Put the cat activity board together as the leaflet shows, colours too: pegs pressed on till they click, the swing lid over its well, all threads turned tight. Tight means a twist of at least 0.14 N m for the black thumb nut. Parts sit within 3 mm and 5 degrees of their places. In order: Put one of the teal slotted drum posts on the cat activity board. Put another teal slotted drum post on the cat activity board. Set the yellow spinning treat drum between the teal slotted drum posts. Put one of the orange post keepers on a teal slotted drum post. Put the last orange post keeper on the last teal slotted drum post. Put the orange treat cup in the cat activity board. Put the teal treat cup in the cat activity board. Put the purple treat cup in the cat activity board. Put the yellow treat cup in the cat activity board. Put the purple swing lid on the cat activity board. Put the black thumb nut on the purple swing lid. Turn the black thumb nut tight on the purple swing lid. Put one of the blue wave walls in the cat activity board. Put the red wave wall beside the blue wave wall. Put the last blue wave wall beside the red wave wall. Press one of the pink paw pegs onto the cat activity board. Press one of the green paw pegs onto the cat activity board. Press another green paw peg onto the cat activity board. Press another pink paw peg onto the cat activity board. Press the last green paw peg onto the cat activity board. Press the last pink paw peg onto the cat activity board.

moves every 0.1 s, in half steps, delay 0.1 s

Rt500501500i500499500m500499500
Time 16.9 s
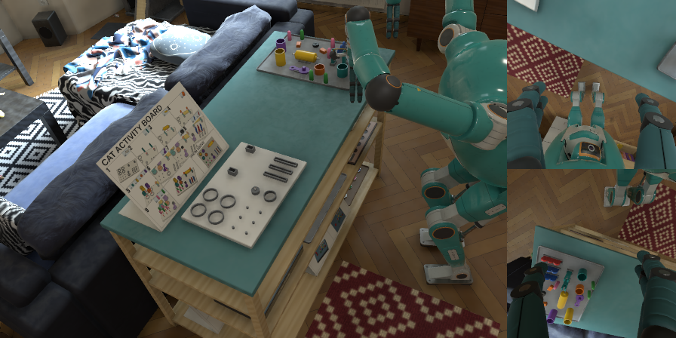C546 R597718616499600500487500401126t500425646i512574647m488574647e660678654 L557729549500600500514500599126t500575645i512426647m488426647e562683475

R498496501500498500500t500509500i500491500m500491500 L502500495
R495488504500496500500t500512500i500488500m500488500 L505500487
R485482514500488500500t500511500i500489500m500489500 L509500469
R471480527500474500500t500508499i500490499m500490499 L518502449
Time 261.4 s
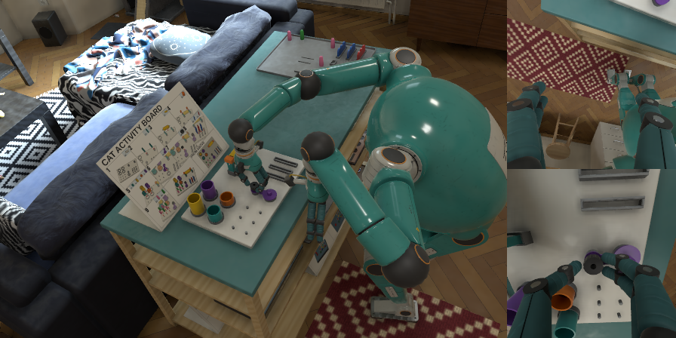C546 R465768483500600500595500469029t500477645i512522646m488523646e515717537 L515730420500600500530500596126t500575645i512426647m488426647e552707365

R501500497500388500500
R499498498500388500500
R501498497499394498500
R500502500499434498500
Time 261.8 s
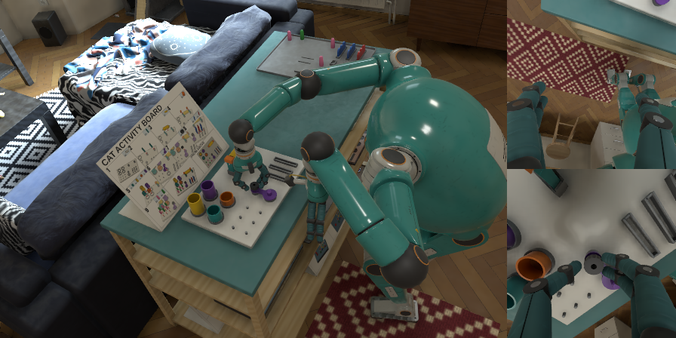C546 R465768482500600501591500541029t500477645i512522646m488523646e516716537 L515730420500600500530500596126t500575645i512426647m488426647e552707365

R500502500500476500500
hold
hold
Rt500505500i500496500m500496500
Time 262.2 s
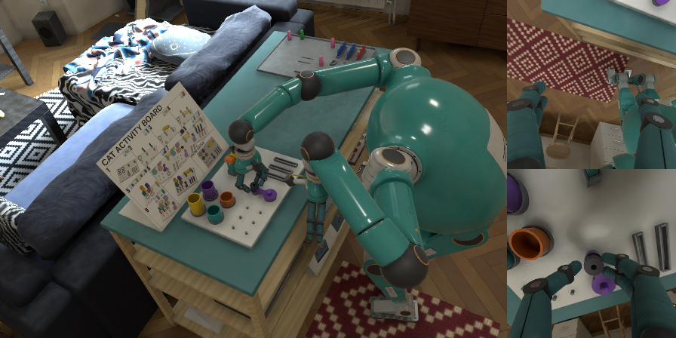C546 R465769482500600501575500566029t500477645i512522646m488523646e516717537 L515730420500600500530500596126t500575645i512426647m488426647e552707365

hold
Rt500505500m500496500
R500500500500502500500t500505500i500501500m500495500
Rt500505500m500501500
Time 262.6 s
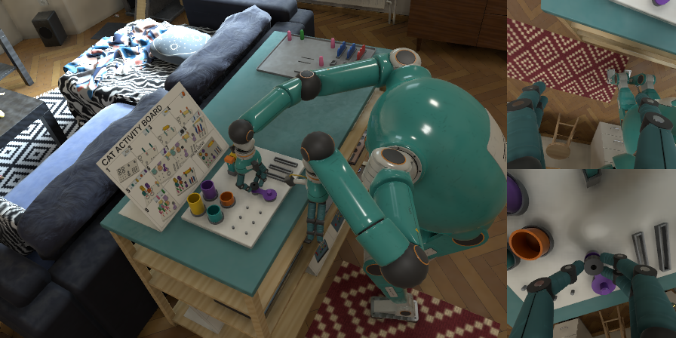C546 R465768482500600501576500565022t500481646i512520646m488520647e516717537 L515730420500600500530500596126t500575645i512426647m488426647e552707365

R500500500500508500500t500506498i500495499m500495499
R500500500500544500500t500512494i500489497m500490496
R501500502500582500500t500510495i500491497
R501500502500602500500t500511495i500491497e500496504
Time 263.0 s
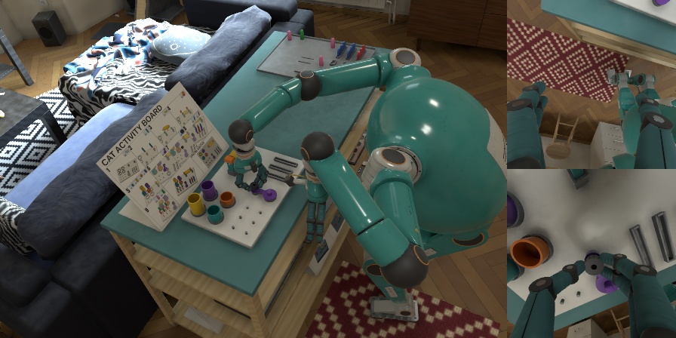C546 R465769482500600501588500547018t500484645i512519646m488519646e516717537 L515730420500600500530500596126t500575645i512426647m488426647e552707365

R500500500501604502500t500512495m500490497
R500498500501604502500t500513495i500491498
R500498500501606502500t500514494i500490497m500489496
R500500500500606500500t500516493i500488496m500488496e500498500
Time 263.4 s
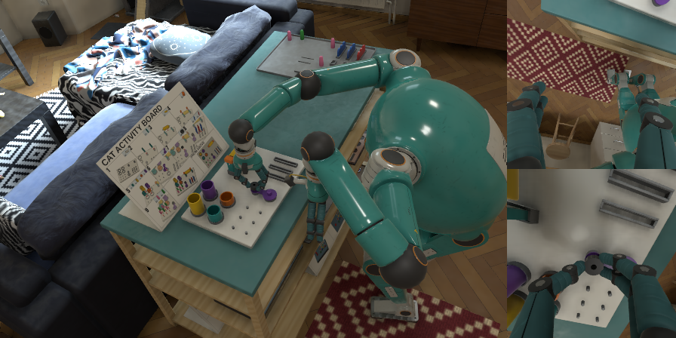C546 R465769483500600500596500472018t500484645i512519646m488518646e515717537 L515730420500600500530500596126t500575645i512426647m488426647e551708365

R502500499500604500500t500517492i500487495m500486495
R502498499501604502500t500518492i500486495
R501498497501606502500i500487496e502498504
R499500498500606500500
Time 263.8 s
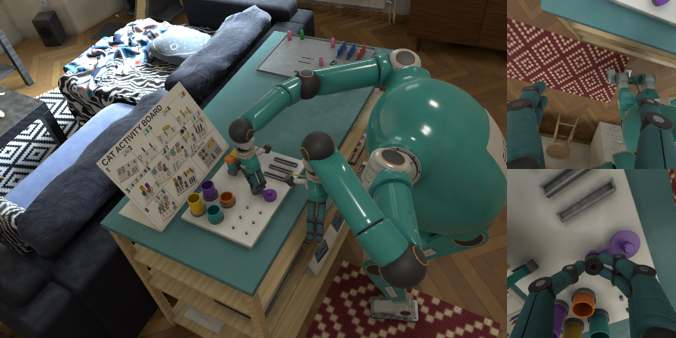C546 R465769483500600501548500412017t500484645i512518646m488517646e515717538 L515730420500600500530500596126t500575645i512426647m488426647e551708365

R499500498500606500500
R499500498501606502500e501494502
R499500498501606502500
R498500496501604502500
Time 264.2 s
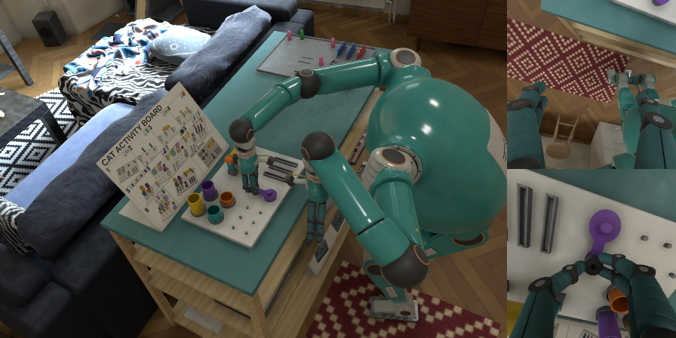C546 R466769483501600500463500407017t500483645i512518646m488517646e515716539 L515730420500600500530500596126t500575645i512426647m488426647e552707365

R498500496501604502500
R498500496501606502500e503492501
R496500497501606502500
R496500497501606502500
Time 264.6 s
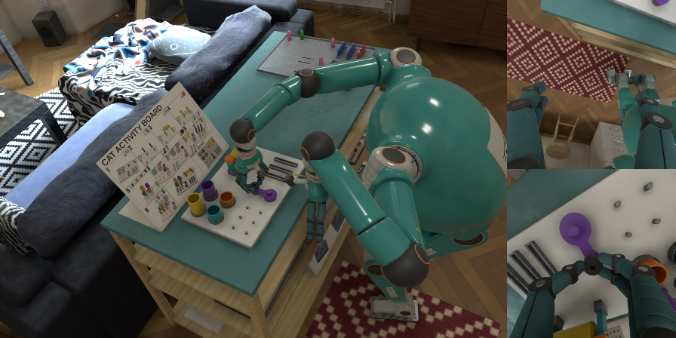C546 R466769483500600500413500451017t500483645i512517646m488517646e515716539 L515730420500600500530500596126t500575645i512426647m488426647e552707365

R497500499499606503500
R497500499499606503500
R496500497500606500500
R496500497500606500500e500492491
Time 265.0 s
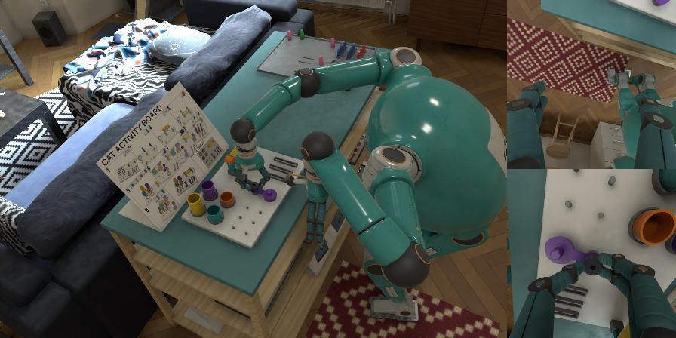C546 R466769482500600500404500527017t500483645i512517646m488517646e515716539 L515730420500600500530500596126t500575645i512426647m488426647e552707365

R497500499501604502500
R496500500501604502500
R496500500500606500500
R496500500500606500500
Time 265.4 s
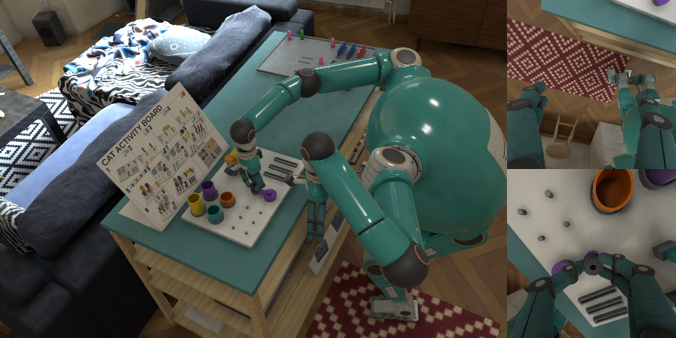C546 R466769482500600500450500587017t500483645i512517646m488517646e515715538 L515730420500600500530500596126t500575645i512426647m488426647e552707365

R496500500501606502500e500496496
R496500500501606502500
R496500500501598502500
R498500501500562500500
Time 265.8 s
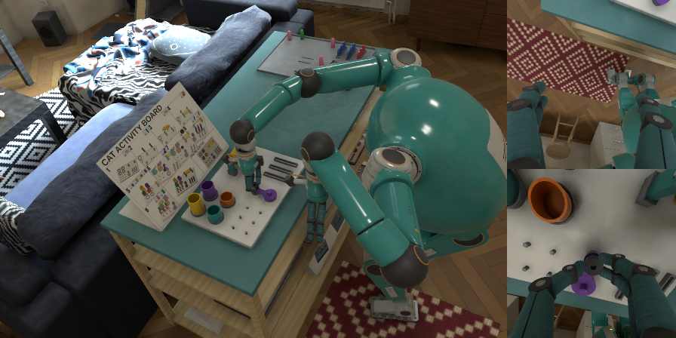C546 R465769482499600500525500597017t500484645i512518646m488517646e515715538 L515730420500600500530500596126t500575645i512426647m488426647e552707365

R498500501
R498500501500504500500
hold
hold
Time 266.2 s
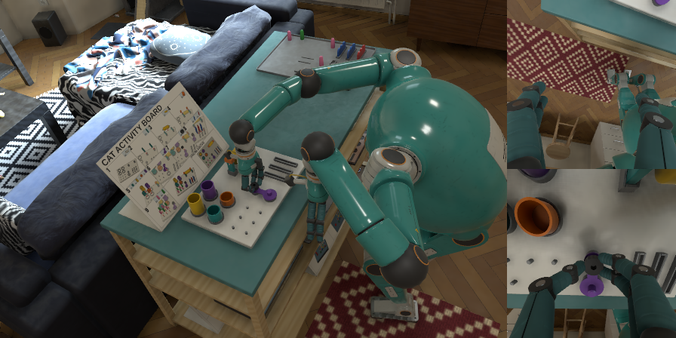C546 R465769482500600500543500590017t500484645i512518646m488518646e515715537 L515730420500600500530500596126t500575645i512426647m488426647e552707365

Rt500514494i500491497m500490497
R498500501500498500500t500505498i500497499m500497499
Rt500499500i500501500m500501500
R500500500500492500500t500498500i500502500m500502500
R500500500500456500500t500497500i500503500m500503500e501496502
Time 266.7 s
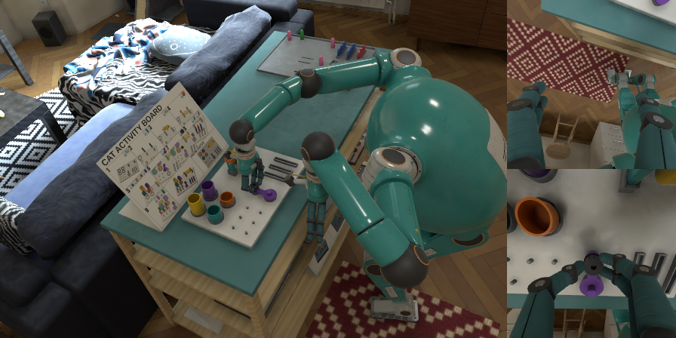C546 R465769482500600500542500591020t500482645i512519646m488519646e516715537 L515730420500600500530500596126t500575645i512426647m488426647e552707365

R500500500500416500500t500497500i500503500m500503500
R500500500499398498500i500502500
R503502501499396498500i500501500e498498501
R503500501500396500500t500498500
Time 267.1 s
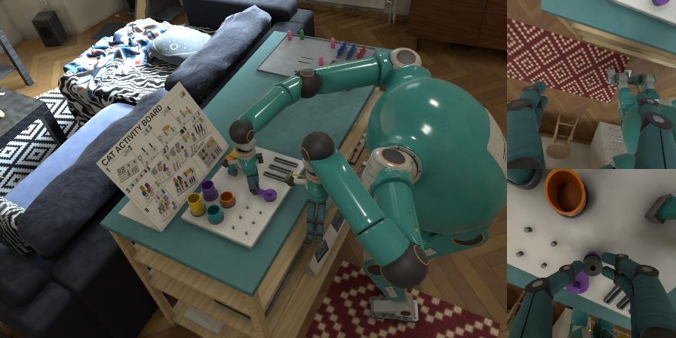C546 R465769482500600500483500599026t500479645i512522646m488522646e516715537 L515730420500600500530500596126t500575645i512426647m488426647e552707365

R503498501500394500500
R501502502499394498500t500498500
R500500500499394498500
R501500502499396498500
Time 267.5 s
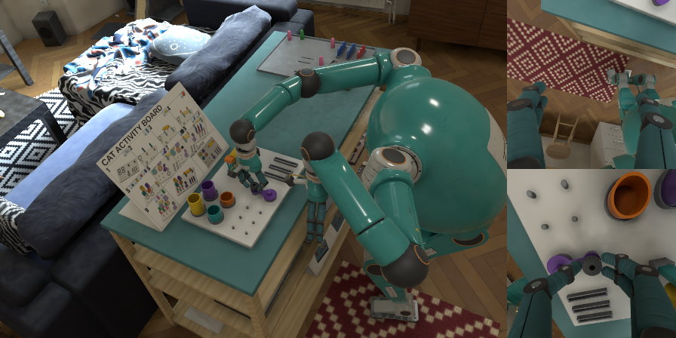C546 R465769482500600500418500558028t500477645i512522646m488522646e515715538 L515730420500600500530500596126t500575645i512426647m488426647e552707365

R501500502500396500500e500498504
R501500502500394500500
R501500502499394498500
R498500501499396498500
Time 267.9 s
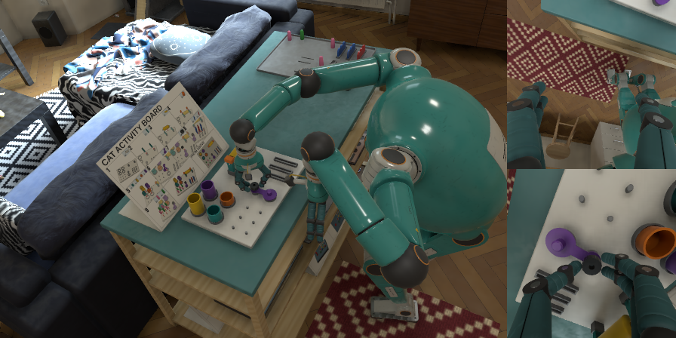C546 R466769483500600500401500483028t500477645i512522646m488522646e515716539 L515730420500600500530500596126t500575645i512426647m488426647e552707365

R498500501499396498500e502500499
R498500501499394498500
R499500503500394500500
R500500500498394501500e499494503
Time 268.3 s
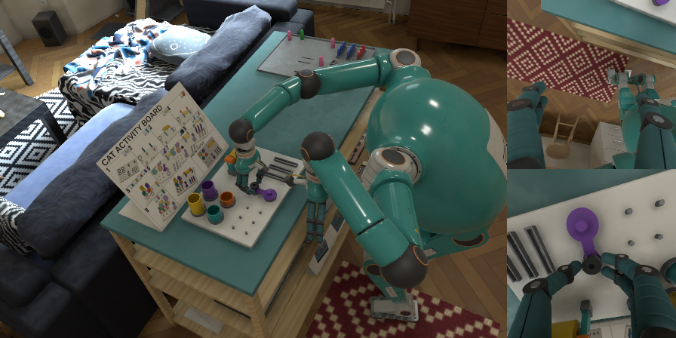C546 R465769483500600500450500413028t500477645i512522646m488522646e515716538 L515730420500600500530500596126t500575645i512426647m488426647e551708365

R498500501499396498500
R498500501499396498500
R499502498500394500500
R499500498500394500500
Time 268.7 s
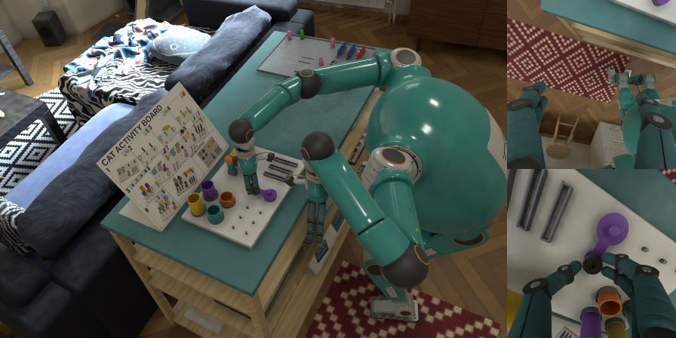C546 R465769483501600500516500401028t500477645i512522646m488522646e515716538 L515730420500600500530500596126t500575645i512426647m488426647e552707365

R499500498500394500500
R497500499499394498500e500498500
R499500498499394498500 Le498502501
R499498498500396500500
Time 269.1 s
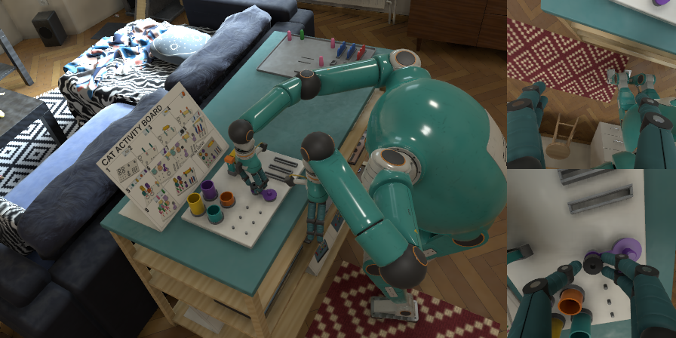C546 R465770483500600500581500441028t500477645i512522646m488522646e515716537 L515731420500600500530500596126t500575645i512426647m488426647e551708365

R499496498498396501500
R500506500499396498500
R499500498499394498500
R501500497500394500500
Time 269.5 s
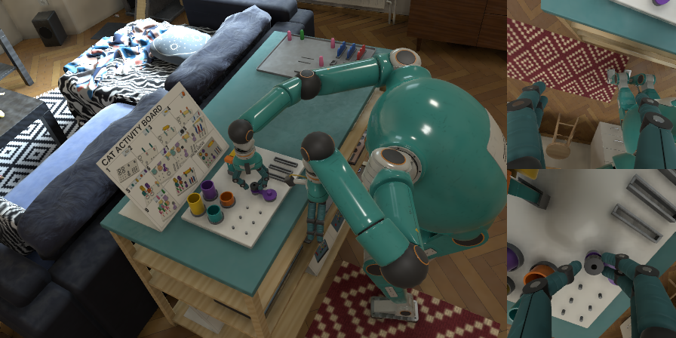C546 R465769483500600500599500515029t500477645i512522646m488522646e515716537 L515730420500600500530500596126t500575645i512426647m488426647e552707365

R502500499500402500500
R500500500500438500500
R500500500
hold
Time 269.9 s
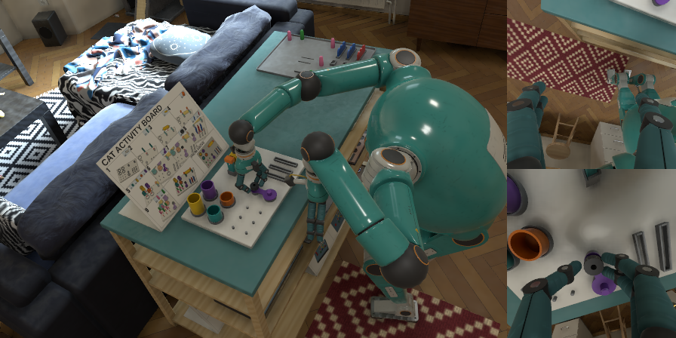C546 R465769482500600501575500566029t500477645i512522646m488522646e515717537 L515730420500600500530500596126t500575645i512426647m488426647e552707365

hold
Rt500504500i500496500m500496500
Rt500505500m500495500
Ri500496500
Rt500505500i500496500m500501500
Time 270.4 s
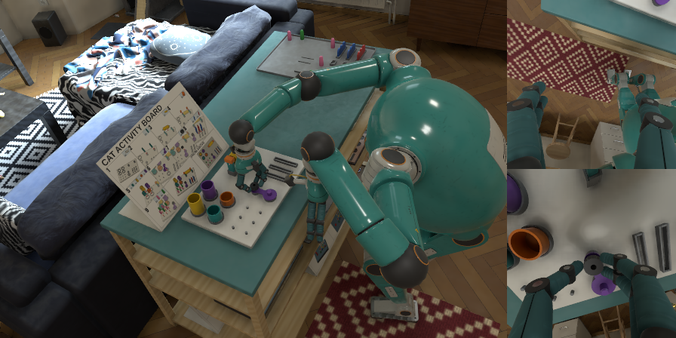C546 R465769482500600501575500566023t500480645i512520646m488520647e515717537 L515730420500600500530500596126t500575645i512426647m488426647e552707365

R500500500500502500500t500502500i500495500m500501500
R500500500500510500500t500501500i500499500m500498500
R498500501500544500500t500507497i500495498m500491497e502492499
R498502501500582500500t500513494i500490496m500487496
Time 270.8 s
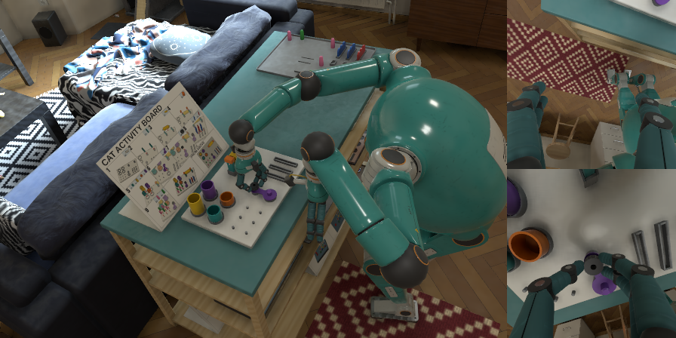C546 R465769482500600501580500560021t500481646i512518647m488521647e515717537 L515730420500600500530500596126t500575645i512426647m488426647e552707365

R500500500500600500500t500511496i500492497m500489497
R500500500500604500500t500512495i500491497m500488496
R500500500501606502500
R500500500501606502500t500513495i500490497m500487496e499496503
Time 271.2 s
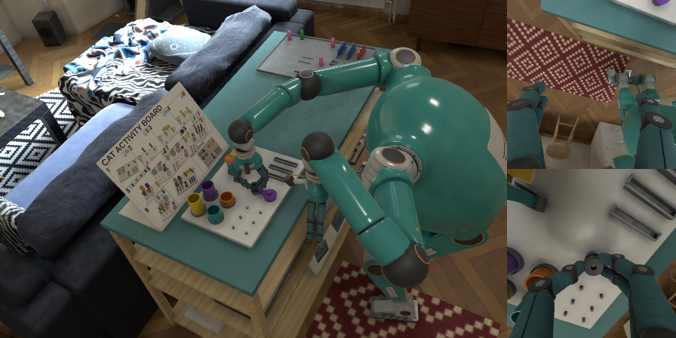C546 R465769483500600500600500491018t500484645i512517646m488520647e515717537 L515730420500600500530500595126t500575645i512426647m488426647e552707365

R499500498501604502500t500515494i500489496m500486495
R499500498501604502500t500517492i500487495m500484494
R499500498501606502500
R499500498500606500500m500485495e500496500
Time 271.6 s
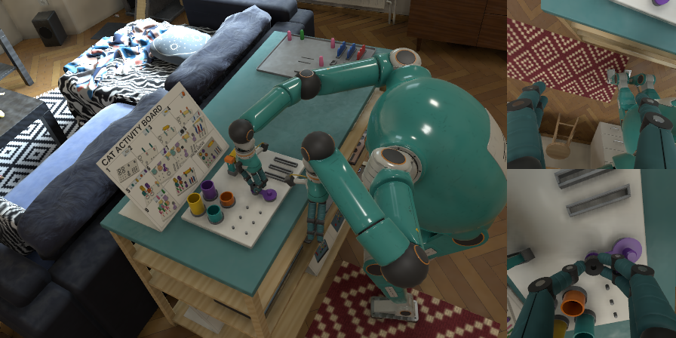C546 R465769483500600501565500424017t500484645i512517646m488519646e515717538 L515730420500600500530500596126t500575645i512426647m488426647e552707365

R499500498500606500500t500516493
R499500498501606502500
R499500498501604502500
R497500499501604502500
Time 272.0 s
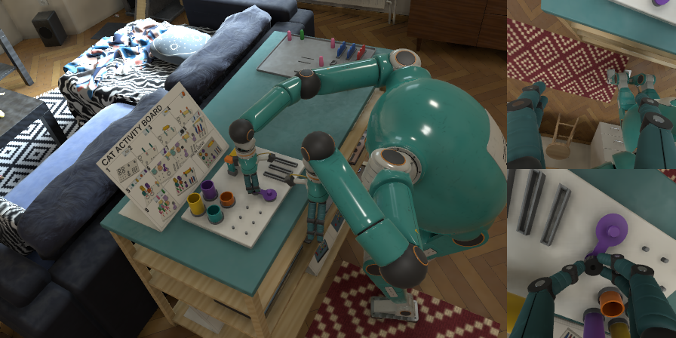C546 R466769483501600500492500400017t500483645i512516646m488518646e515716538 L515730420500600500530500596126t500575645i512426647m488426647e551708365

R497500499501606502500e500496500
R497500499501606502500
R497500499501606502500
R497500499501606502500e502492499
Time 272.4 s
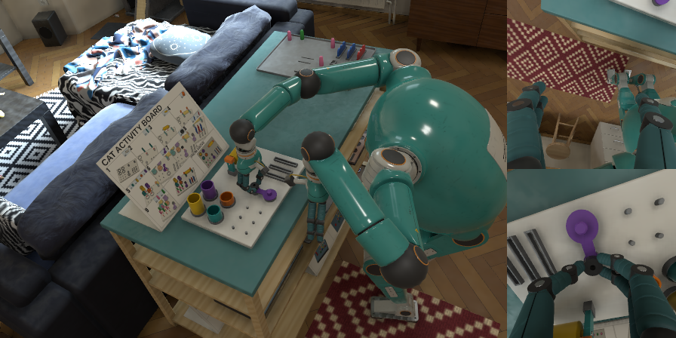C546 R466769483501600500425500434017t500483645i512515646m488518646e515716539 L515730420500600500530500596126t500575645i512426647m488426647e551708365

R497500499501606502500 Le502498499
R497500499501606502500
R497500499500606500500t500518492i500490496m500487495
R497500499500604500500e501492497
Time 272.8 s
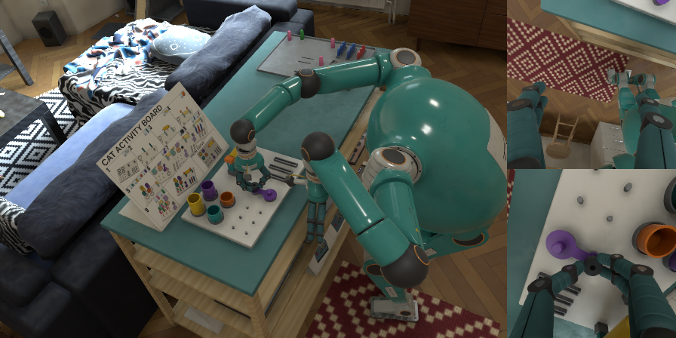C546 R466769482500600500400500507017t500483645i512515645m488518646e515716539 L515730420500600500530500596126t500575645i512426647m488426647e552707365

R497500499501604502500
R497500499501606502500
R497500499501606502500
R497500499500606500500
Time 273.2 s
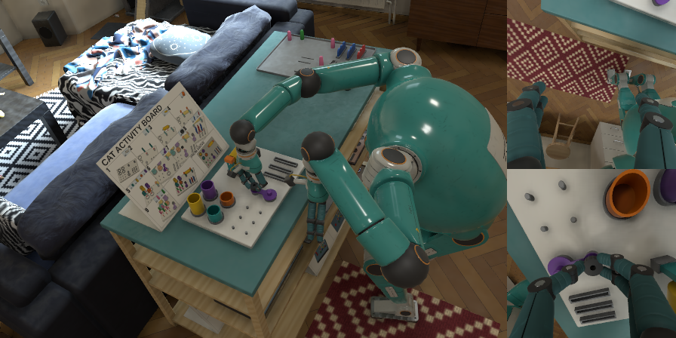C546 R466769482500600500434500575017t500483645i512515645m488518646e515715538 L515730420500600500530500596126t500575645i512426647m488426647e552707365

R497500499500606500500
R498500501501604502500e500494500
R498500501501604502500
R498500501500598500500t500515494i500491497m500488496
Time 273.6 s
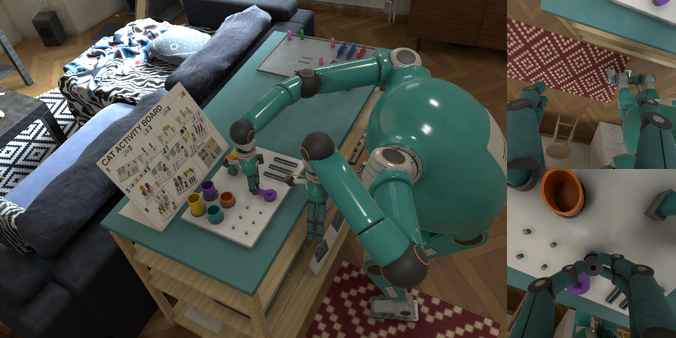C546 R465769482499600500506500600017t500483645i512516646m488518646e515715538 L515730420500600500530500596126t500575645i512426647m488426647e552707365

R498500501500562500500t500512496i500493498m500490497
R500500500500524500500
hold
Rt500512495
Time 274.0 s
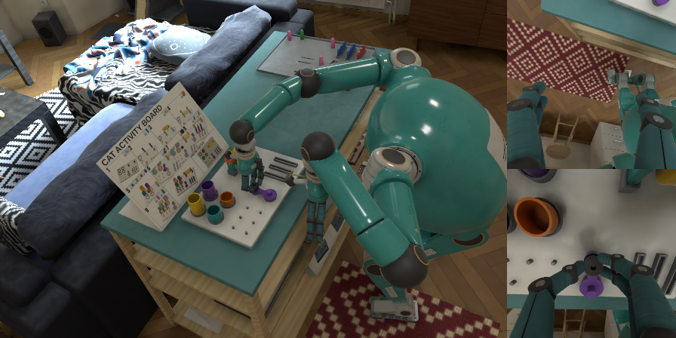C546 R465769482499600500543500591017t500483645i512516646m488519647e515715538 L515730420500600500530500596126t500575645i512426647m488426647e552707365

Rt500509496i500494498m500492497
Rt500503499i500498499m500497499
R500500500500498500500t500499500i500501500m500501500
Rt500498500i500502500m500502500
R500500500500492500500t500497500i500503500m500503500
R500500500500456500500t500497500i500504500m500503500
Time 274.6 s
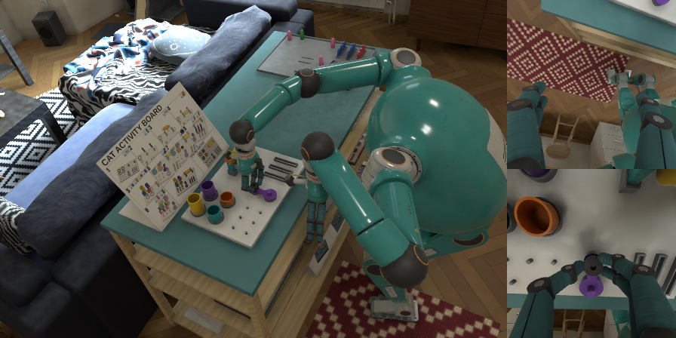C546 R465769482500600500542500591021t500482645i512518646m488521647e515715538 L515730420500600500530500596126t500575645i512426647m488426647e552707365

R502500499500418500500e499494498
R502500499500398500500t500497500m500501500
R500500500500394500500
R501502502499396498500i500501500m500499500
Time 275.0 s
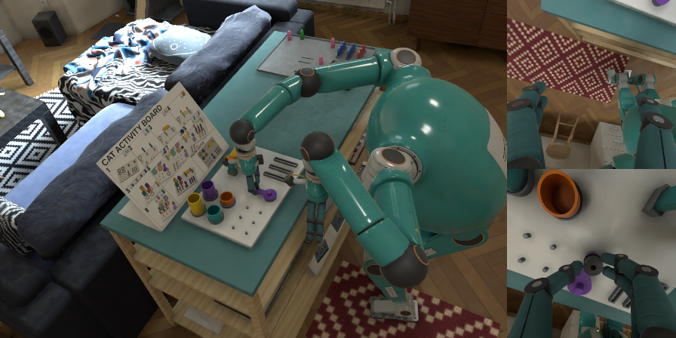C546 R465769482499600500492500600027t500478645i512521646m488523647e515714538 L515730420500600500530500596126t500575645i512426647m488426647e552707365

R501500502499396498500
R503500501500394500500e498496501
R503500501500394500500
R501500502500396500500
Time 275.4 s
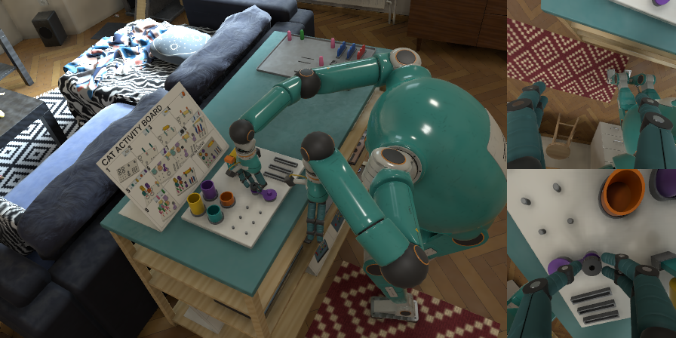C546 R466769482500600500424500565028t500477645i512522646m488523647e515715538 L515730420500600500530500596126t500575645i512426647m488426647e552707365

R501502502499396498500
R498500501499394498500
R498500501499394498500
R501500502500394500500e500498504
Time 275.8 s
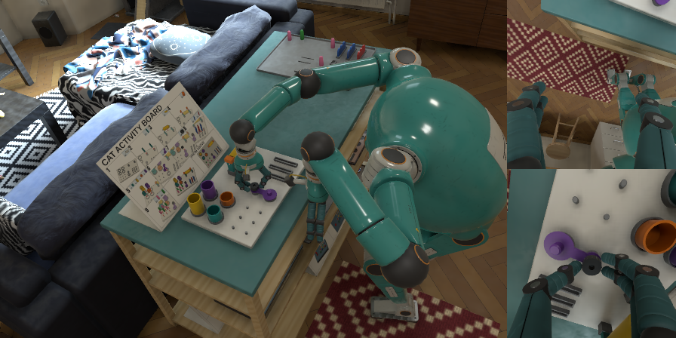C546 R465769483500600500400500493028t500477645i512522646m488522647e515716538 L515730420500600500530500596126t500575645i512426647m488426647e552707365

R501500502500396500500
R498498501499396498500
R498500501499394498500
R498502501500394500500e500496500
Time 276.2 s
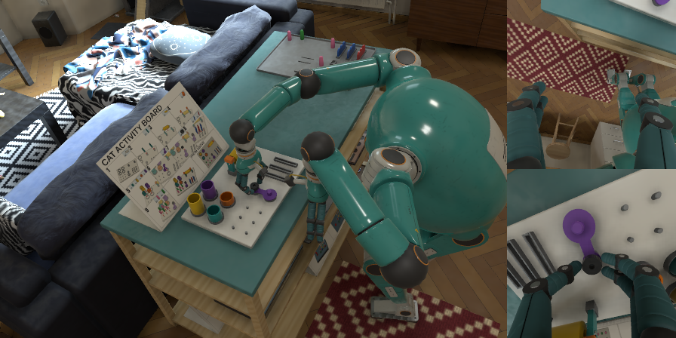C546 R465769483500600500434500425028t500477645i512522646m488522647e515716538 L515730420500600500530500596126t500575645i512426647m488426647e552707365

R498500501500396500500 Le501496502
R498498501499396498500
R497498499499394498500
R499504498499394498500
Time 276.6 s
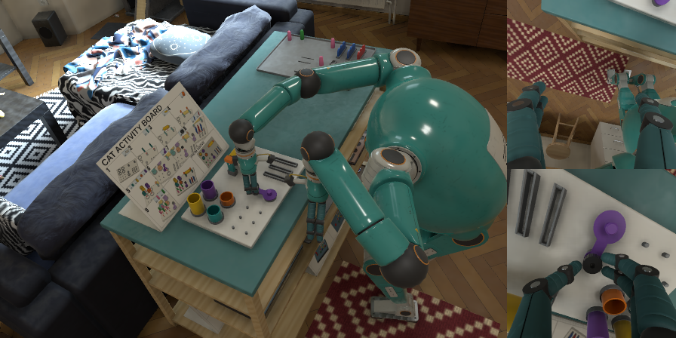C546 R465769483500600500506500400028t500477645i512522646m488522647e515716538 L515730420500600500530500596126t500575645i512426647m488426647e552707365

R499500498500394500500
R500500500498396501500
R499500498498396501500
R499500498499394498500e501494493
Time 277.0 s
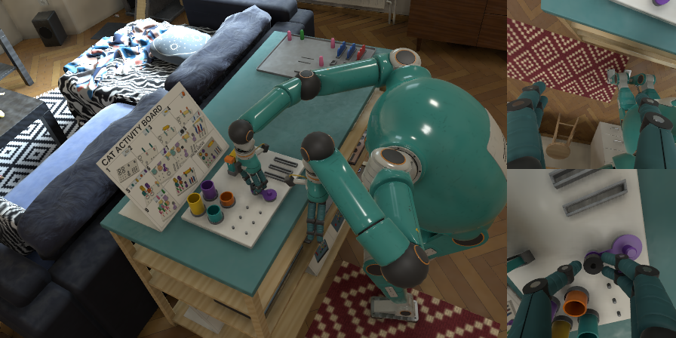C546 R465769483500600500575500434028t500477645i512522646m488522647e515717538 L515730420500600500530500596126t500575645i512426647m488426647e552707365

R499500498500394500500
R499498498500394500500
R500500500500396500500
R501500497499396498500
